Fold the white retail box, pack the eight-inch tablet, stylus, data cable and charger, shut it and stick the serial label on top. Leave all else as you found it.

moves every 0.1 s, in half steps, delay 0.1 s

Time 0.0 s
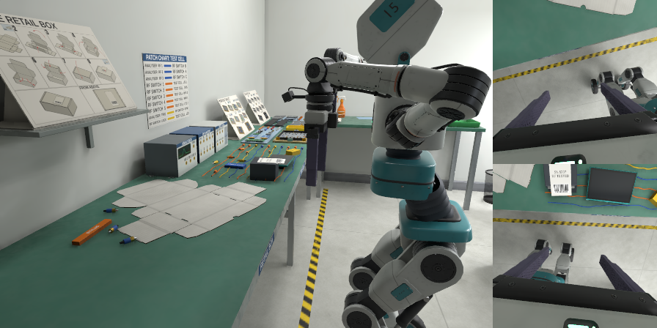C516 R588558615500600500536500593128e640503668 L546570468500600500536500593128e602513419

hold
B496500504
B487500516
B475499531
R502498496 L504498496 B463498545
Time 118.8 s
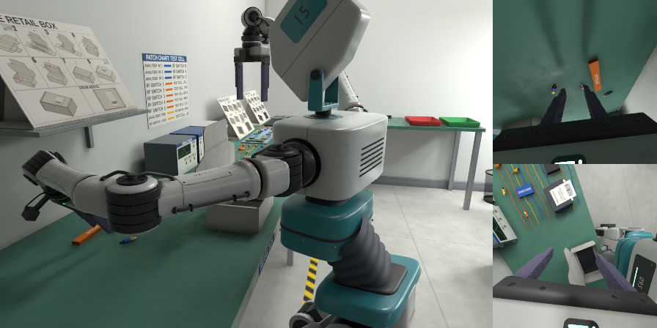C516 R505528562500600500570500429108e572494571 L401604469515578561409487539045e454554385

L426492500504476480500
L446494500503482486500
L472496502503490492500
hold
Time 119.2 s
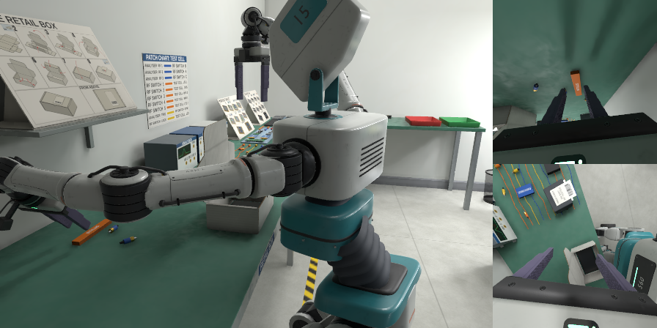C516 R505528562500600500570500429108e572494571 L386602468516573567403500523045e447555398

hold
hold
L501514512
L504528526
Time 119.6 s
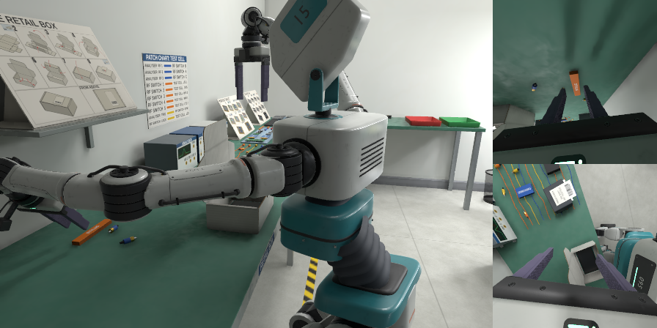C516 R505528562500600500570500429108e572494571 L386603469516573567403500523045e447555399

L507534535e497504508
L509534535
L508530529
L506528525
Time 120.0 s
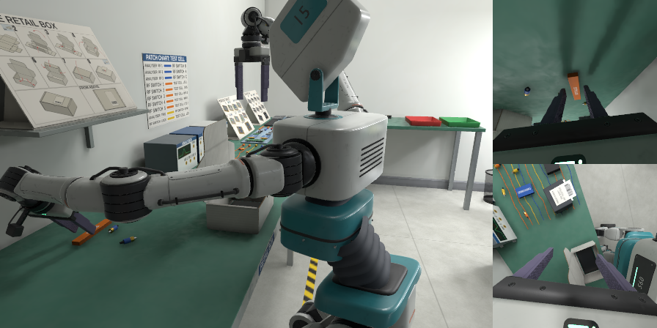C516 R505528562500600500570500429108e572495571 L387610476516573567403500523045e446557401

L505522518
L503514514
L502506506
hold
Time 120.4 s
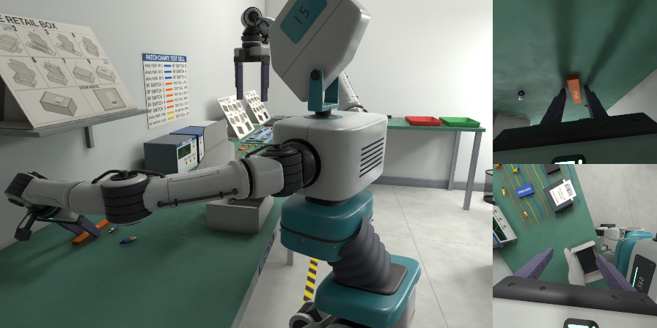C516 R505528562500600500570500429108e572495571 L388614480516573567403500523045e445558403

hold
L500502500500502500470
hold
hold
hold
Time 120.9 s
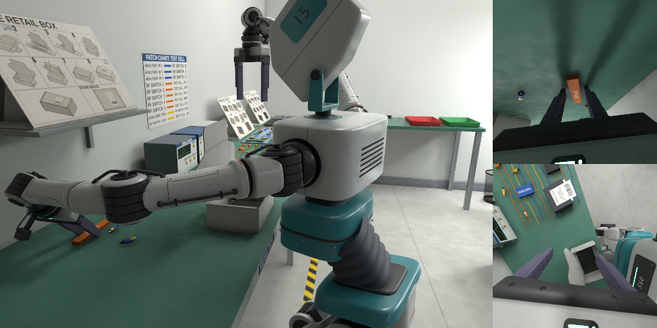C516 R506528562500600500570500429108e572495571 L388614480516573567403500524045e445559403

hold
hold
L498496494
L495484484
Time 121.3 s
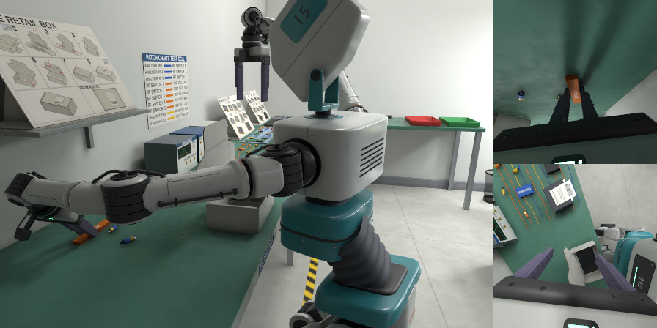C516 R506528562500600500570500429108e572495571 L388614480516573567403500524023e445559403

L500472470500502500500
L512466455500506500500
L529466444500514500500
L546470431498520500500
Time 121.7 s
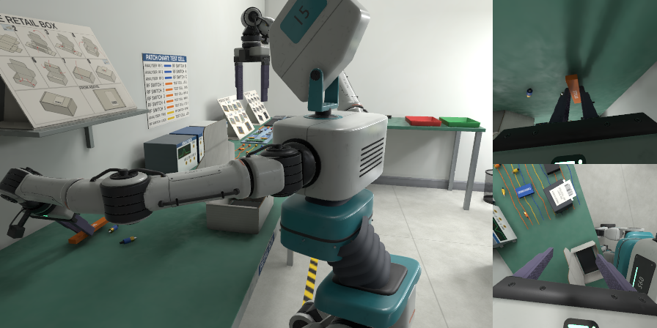C516 R505528562500600500570500429108e572495571 L389609473517573566403500526023e447557399

L558476428498522500500
L566480431500520500500
L573486438500518498500
L579492442500514498500
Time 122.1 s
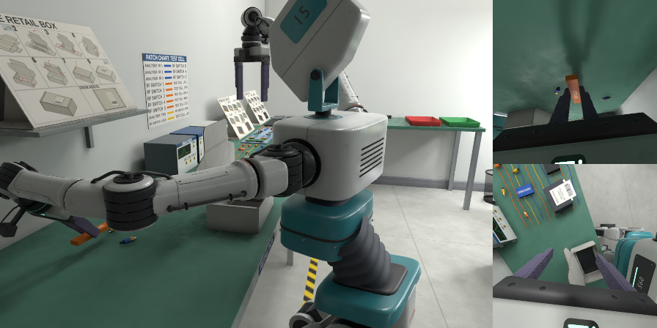C516 R505528562500600500570500429108e572495571 L403603457527574562409499540023e455555383

L572494452500512498500
L557496464502508498500
L536498479500506498500
L515500491
